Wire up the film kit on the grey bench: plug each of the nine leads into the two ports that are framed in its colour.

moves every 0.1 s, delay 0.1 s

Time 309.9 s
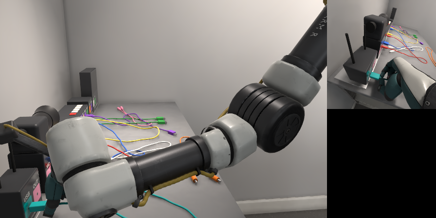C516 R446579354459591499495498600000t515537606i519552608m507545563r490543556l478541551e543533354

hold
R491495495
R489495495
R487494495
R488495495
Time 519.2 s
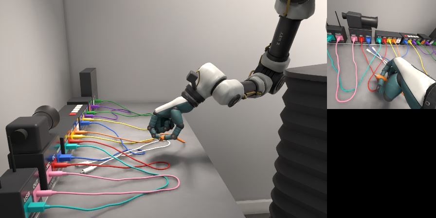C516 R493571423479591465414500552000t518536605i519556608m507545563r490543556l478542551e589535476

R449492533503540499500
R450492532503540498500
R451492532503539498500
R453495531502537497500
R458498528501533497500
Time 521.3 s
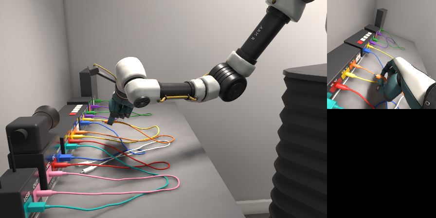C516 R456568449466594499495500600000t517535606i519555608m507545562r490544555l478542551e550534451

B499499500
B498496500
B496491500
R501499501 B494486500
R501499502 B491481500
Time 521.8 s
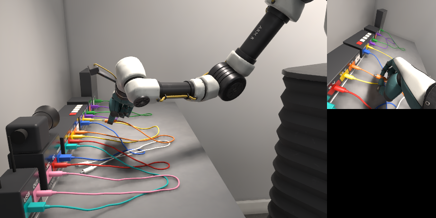C516 R456568452466594499495499600000t517535606i519555608m507545562r490544555l478542551e549534455

B489477500
B487473500
B486470499
B485467499
B483464500
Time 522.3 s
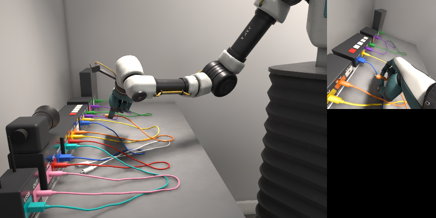C516 R452568470466594499495500600000t517535606i519555608m507545562r490544555l478542551e546534472

B482462500
B482462499
B481460499
B481460500
B481460500
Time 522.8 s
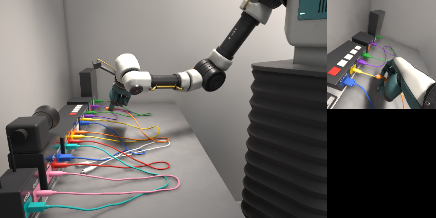C516 R448568493466594499495500600000t517535606i519555608m507545562r490544555l478542551e541534495

B482461499
B483463499
B483465500
B484467500
Rt503515491 B486470500
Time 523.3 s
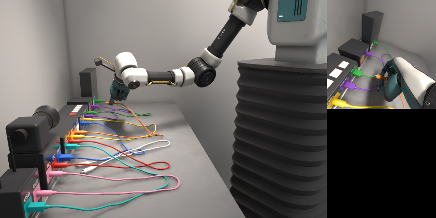C516 R444568515466594499495500600000t517535606i519555608m507545562r490544555l478542551e537534517

B488474499
B490478500
B492482500
B494487500
B496492500
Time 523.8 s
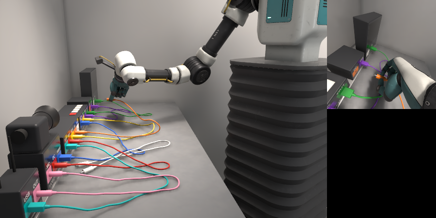C516 R441568528466594499495500600000t518535606i519555608m507545562r490544555l478542551e535534529

B498496500
hold
hold
hold
hold
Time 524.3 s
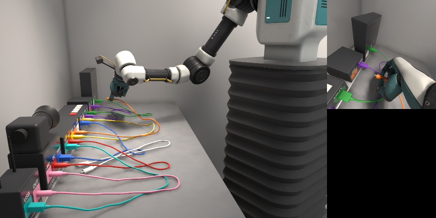C516 R441568528466594499495499600000t518535606i519555608m507545562r490544555l478542551e535534530

hold
hold
hold
hold
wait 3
R496504499
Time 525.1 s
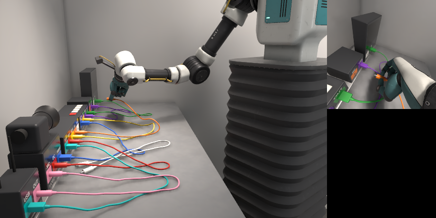C516 R441568529466594499495500600000t518535606i519555608m507545562r490544555l478542551e535534531

R491511498
R485518497500499500500
R481521497
R484517497t503517490i503484489
R489510498t503520487i503481486
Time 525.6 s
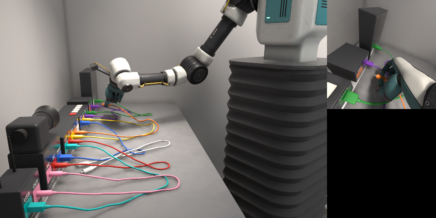C516 R434577528466594498495500600000t518535606i519555608m507545562r490544555l478542551e530532523

R496503499i504481486
R500499500t502516491i503485490
Rt502515492
hold
hold
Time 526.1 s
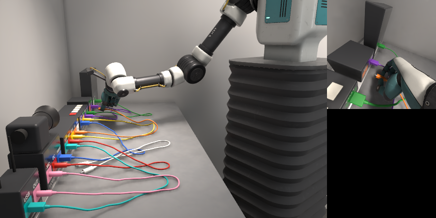C516 R432579528466594498495500600000t518535606i519555608m507545562r490544555l478542551e529532521

hold
R499498499500500499500
R496498499500500497500
R493498499501499494500
R491497498501499493500
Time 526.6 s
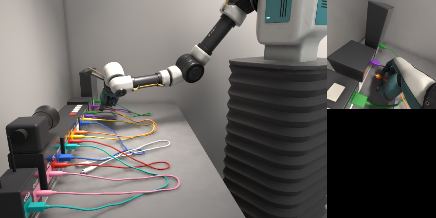C516 R430579527470595499494499600000t518535606i519555608m507545562r490544555l478542551e525530519

R492497498500499494500
R495497499500500495500
hold
hold
hold
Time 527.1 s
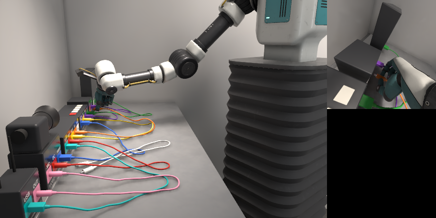C516 R427579527478597499494500600000t518535606i519555608m507545562r490544555l478542551e520526514

hold
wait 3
R500498500
R498498499
R497498499
R497498499
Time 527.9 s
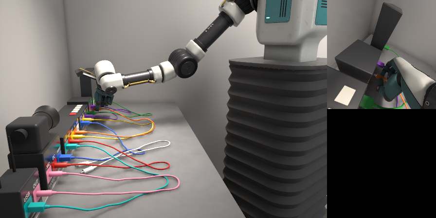C516 R426579527477597499494500600000t518535606i519555608m507545562r490544555l478542551e519525513

R497497500
R497497500
R497498500
R498498500
R498498500t503519489i504482488
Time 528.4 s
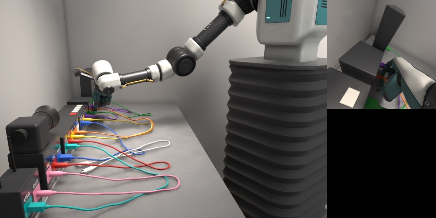C516 R424579527477597499494499600000t518535606i519555608m507545562r490544555l478542551e517523512

Rt504522486i505480485
Rt504525483i505477482
Rt505527480i507475479
Rt506530476i508472474
R500498500500499500500
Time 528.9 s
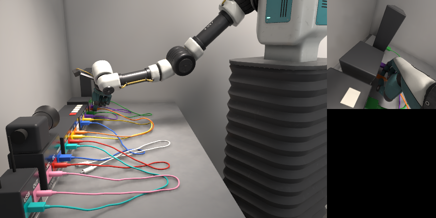C516 R424579527477597499494500600000t517536606i519555608m507545562r490544555l478542551e517523511

R499498500
R498498500
R496497499
R494497499
R493497498
